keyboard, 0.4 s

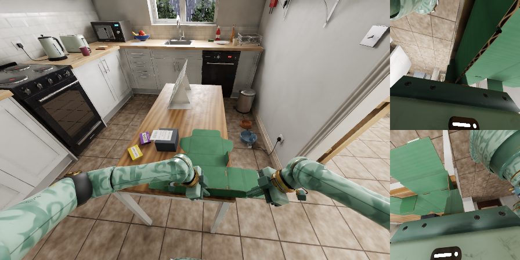R 213 520 197, -50 87 5, -10 0 -100, 0. L 50 568 222, 50 87 -4, 8 0 100, 3. Base. Camera 596, 0 68 73, 100 0 0

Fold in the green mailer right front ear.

R> a15 f30 w1 L> x3
